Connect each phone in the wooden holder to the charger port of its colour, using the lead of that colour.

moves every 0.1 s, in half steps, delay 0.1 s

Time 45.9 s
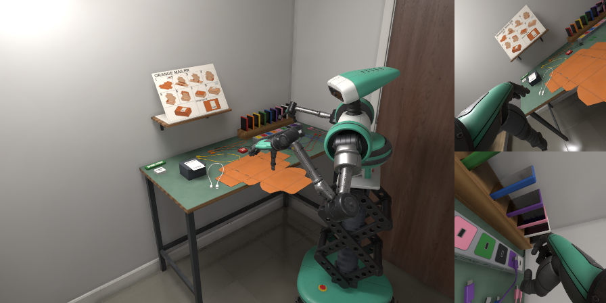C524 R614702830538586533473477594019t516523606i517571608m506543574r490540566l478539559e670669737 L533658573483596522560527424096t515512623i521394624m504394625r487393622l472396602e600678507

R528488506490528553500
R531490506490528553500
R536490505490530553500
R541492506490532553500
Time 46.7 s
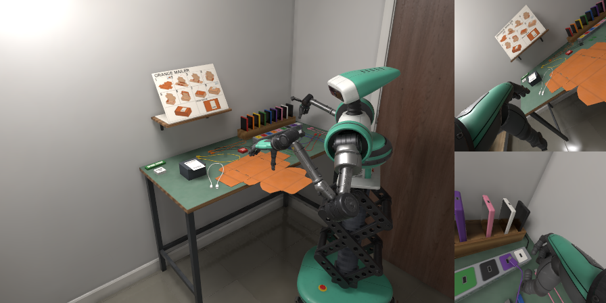C524 R627700831476596516531492595019t516523606i517571608m506543574r490540566l478539559e682675732 L533658572483596522560527424096t515512623i521394624m504394625r487393622l472396602e600678507

R512538517496518522500
R498544519499508512500
R491538516
R493524510
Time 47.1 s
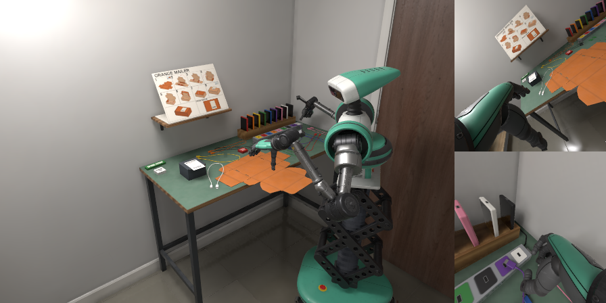C524 R629707835463591517542500591019t516523606i517571608m506543574r490540566l478539559e680678731 L533658573483596522560527424096t515512623i521394624m504394625r487393622l472396602e600678507

R498510503500502500500
hold
R500498500500500500500
hold
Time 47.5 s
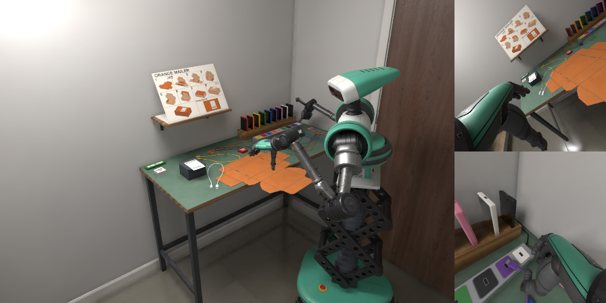C524 R628709836463591518542500591019t516523606i517571608m506543574r490540566l478539559e679678731 L533658572483596522560527424096t515512623i521394624m504394625r487393622l472396602e600678507

hold
R481510506500508500500t501500500i500499500
R464522511500518500500t501505499i501495498m500500499r500500499l501500499
R458530513500520500500t501502500i500498500m500501500r500500499l501500500
R462534511500518500500t500504499i500496499m500500499
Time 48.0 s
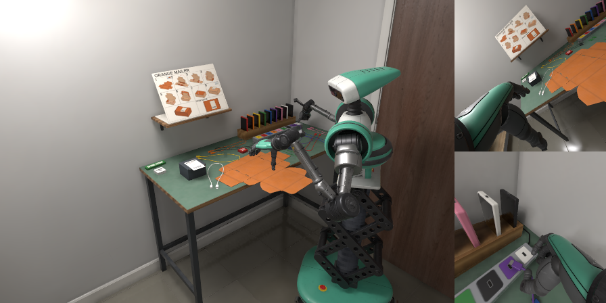C524 R624712837465591520549500587016t517525606i517569607m506543574r490540566l479539559e671678733 L533658572483596522560527424096t515512623i521394624m504394625r487393622l472396602e600678507

R475534506500512500500t501508498i501492498m500500497r500500497l500500498
R490532503t500499500i500499500m500500501r500500501l500500501
R500526500t500498501i500503501m500500501r500500501l500500501
R501518498i499505502
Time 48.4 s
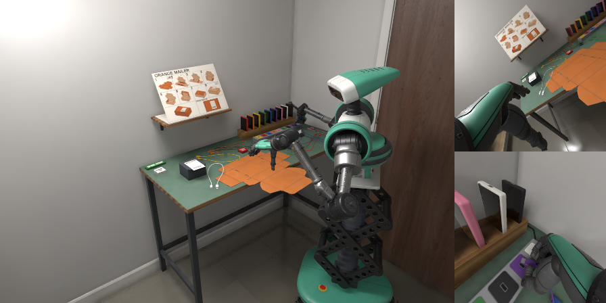C524 R619719839466591522555500583010t517529605i518564606m506544573r490540565l479539559e665678733 L533658573483596522560527424096t515512623i521394624m504394625r487393622l472396602e600678507

hold
hold
R500508500t499498502i499501501
hold
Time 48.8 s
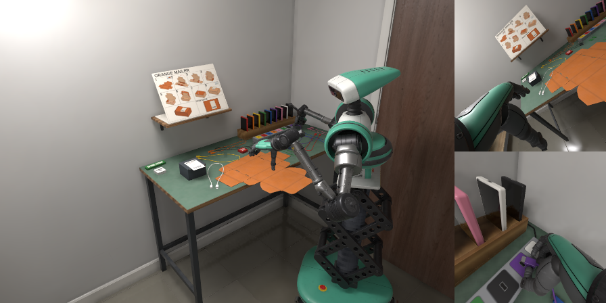C524 R620719839466591523555500583014t517527606i517568607m506544574r490540566l479539560e665678733 L533658572483596522560527425096t515512623i521394624m504394625r487393622l472396602e600678507

Rt499497502
Rt500501501i500499501
R500508500t500501500i500498500
Rt500504499i501495498m500500498r500500497l500500498
Rt500507498i501493497m500500497l501500497
R500506500i501494498m500500497r500500497
Rt500505499i501496499m500500497r500500497l501501497
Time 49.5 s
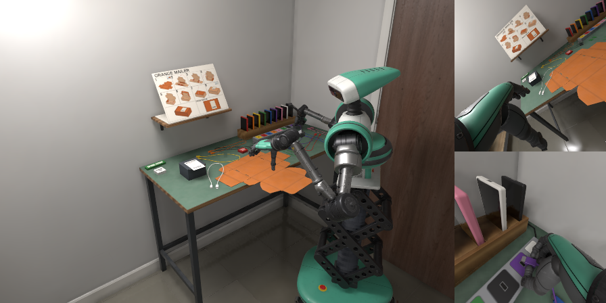C524 R619720839466591523555500583005t518532604i518562605m506544571r490540563l479539557e665678733 L533658572483596522560527425096t515512623i521394624m504394625r487393622l472396602e600678507

Rt500504500i500497500m500500497r500500497
Ri500497500m500500497l500500498
Rt500505499i500496499m500500497r500500497l500500498
Ri501495498m500500497l500500498
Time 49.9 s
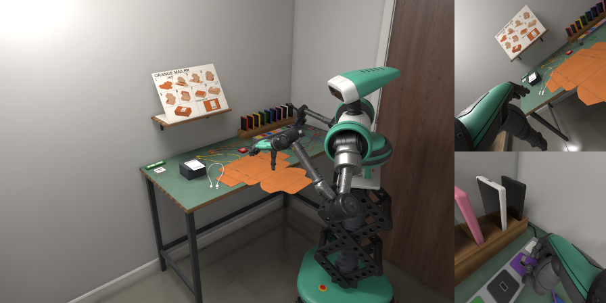C524 R619720839466591523555500583004t518533605i518561606m506544568r490540560l479540554e665678733 L533658572483596522560527425096t515512623i521394624m504394625r487393622l472396602e600678507

Rt500506498i501494498m500500497r500501497l500501498
Rm500500497l500501498
Rm500501498
R501498498t500508497i501492497m500501498r500501499
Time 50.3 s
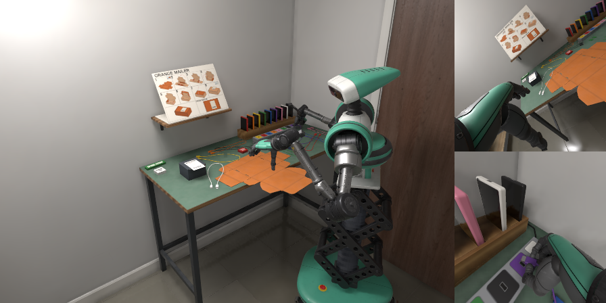C524 R619720839466591523555500583004t518533605i518561607m506544564r490541557l478541552e665678733 L533658572483596522560527424096t515512623i521394624m504394625r487393622l472396602e600678507

R501486498l500501499
R504466495t500507497
R511446486t500504499i501495498r499501499e531492506
R518438473499496494500t500503499i501496498e545490504
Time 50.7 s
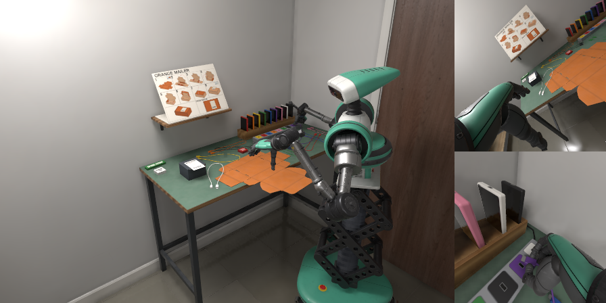C524 R620714837466591523555500583004t518534606i518561607m506545563r490542557l478542551e669678733 L533658573483596522560527424096t515512623i521394624m504394625r487393622l472396602e600678507

R520440463499490484500t500504499r499501499
R514448461500484473500t500505498i501495498
R504462465500478460500t500506497i501494497
R496474469502472451500t501507497i501493496r500501500
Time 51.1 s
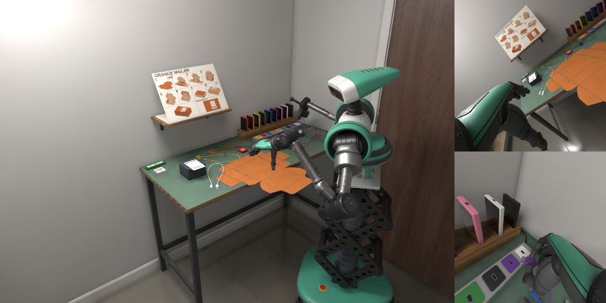C524 R624703830482596520545490589004t518534606i518561608m506545563r489542556l478542551e677675734 L533658572483596522560527424096t515512623i521394624m504394625r487393622l472396602e600678507

R492476471501470448500t501506498i501494497
R493478470500470447500t501505498i501495497
R493478470500470447500t500504498i501496498
R493480470501470448500t500503498
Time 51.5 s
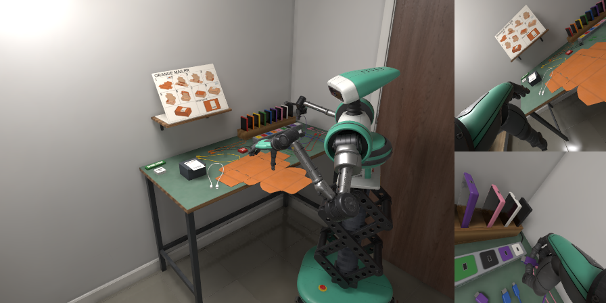C524 R624699823515597521518477596004t518534606i518561607m506545563r490543556l478542551e678670736 L533658573483596522560527424096t515512623i521394624m504394625r487393622l472396602e600678507

R493480470501470448500
R493480470501472448500
R493480470501472448500
R493482470500470450500
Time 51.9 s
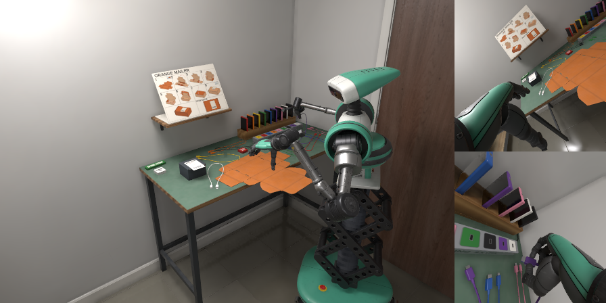C524 R623694817545585529488474596004t518533606i518561607m506545563r490543556l478542551e679665737 L533658573483596522560527424096t515512623i521394624m504394625r487393622l472396602e600678507

R496482469500470450500
R497484468501470448500
R495484466501470448500t500503499m500500501
R496484469501472448500
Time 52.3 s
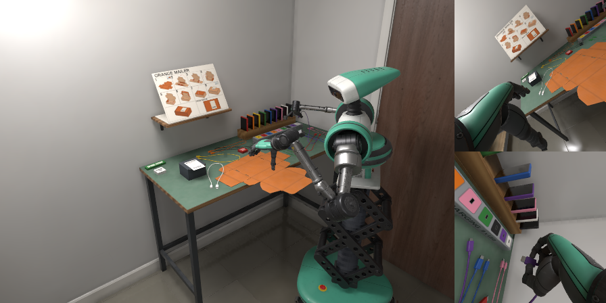C524 R623690811565563542458484589004t518533606i518561607m506545563r490543556l478542551e681660738 L533658573483596522560527424096t515512623i521394624m504394625r487393622l472396602e600678507

R497486470500474450500
R498488476500478460500
R500490483502484471500
R500494490500490483500
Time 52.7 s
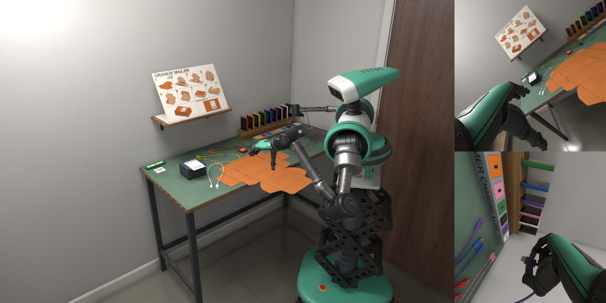C524 R623686806573542554441498581004t518533606i518560607m506545564r490543556l478542551e683656739 L533658573483596522560527424096t515512623i521394624m504394625r487393622l472396602e600678507

hold
hold
R500500500
hold
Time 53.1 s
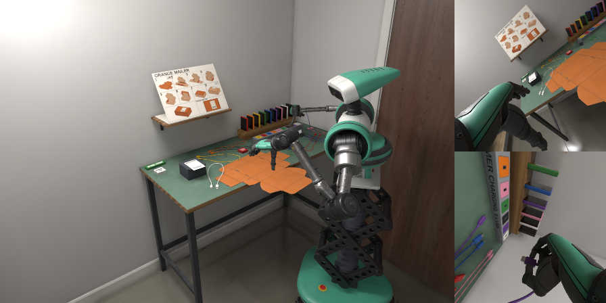C524 R623686806573540555440500580004t518533606i518560607m506545564r490543556l478542551e683655739 L533658573483596522560527424096t515512623i521394624m504394625r487393622l472396602e600678507

hold
hold
hold
B497496500
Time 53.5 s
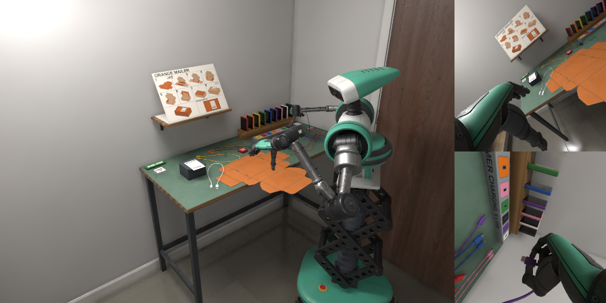C524 R623686806573540555440500580004t518533606i518560607m506545564r490543556l478542551e683655739 L533658573483596522560527424096t515512623i521394624m504394625r487393622l472396602e600678507

B491487500
B486479500
B484476501
B486480501
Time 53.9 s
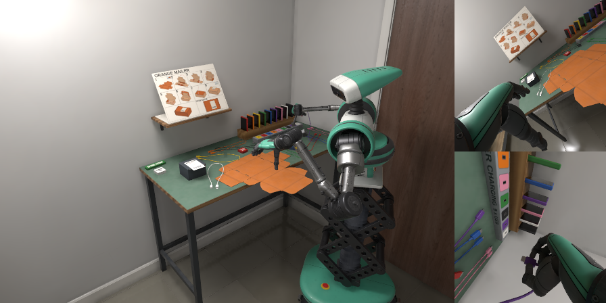C524 R630686810573540555440500580004t518533606i518560607m506545564r490543556l478542551e690655744 L541658577483596522560527425096t515512623i521394624m504394625r487393622l472396602e607678512

B492488500
hold
hold
hold
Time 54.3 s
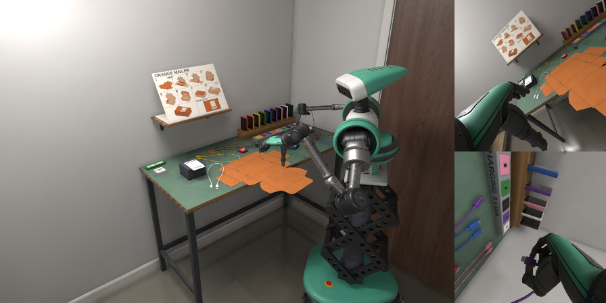C524 R633686813573540555440500580004t518533606i518560607m506545564r490543556l478542551e694655746 L543658579483596522560527425096t515512623i521394624m504394625r487393622l472396602e611678514

hold
hold
hold
hold
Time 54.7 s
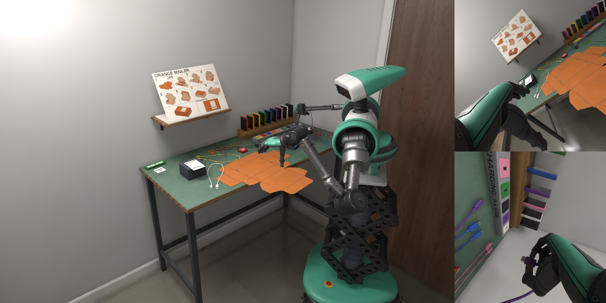C524 R633686813573540555440500580004t518533606i518560607m506545564r490543556l478542551e693655746 L544658579483596522560527424096t515512623i521394624m504394625r487393622l472396602e610678514

hold
hold
hold
hold
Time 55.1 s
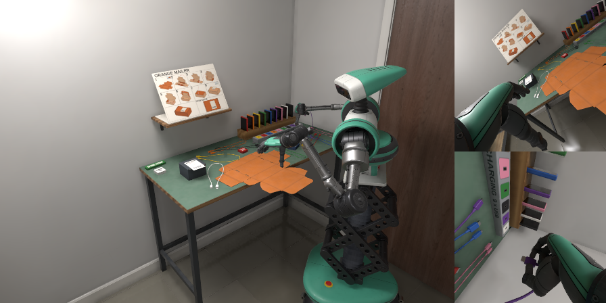C524 R633686812573540555440500580004t518533606i518560607m506545564r490543556l478542551e693655746 L544658579483596522560527425096t515512623i521394624m504394625r487393622l472396602e611678514

hold
hold
hold
R488514526
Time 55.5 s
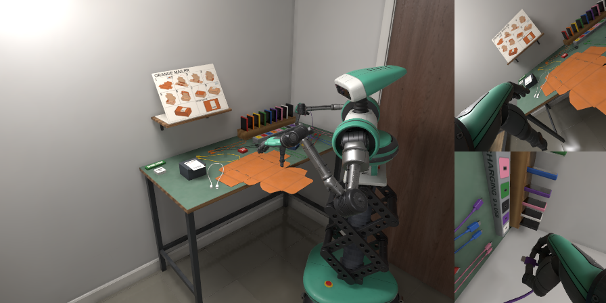C524 R633686812573540555440500580004t518533606i518560607m506545564r490543556l478542551e693655746 L544658579483596522560527425096t515512623i521394624m504394625r487393622l472396602e611678514

R476530555
R463548580i501495497
R454554591t501505499m500500499
R452558587499498502500t501506498i501494496
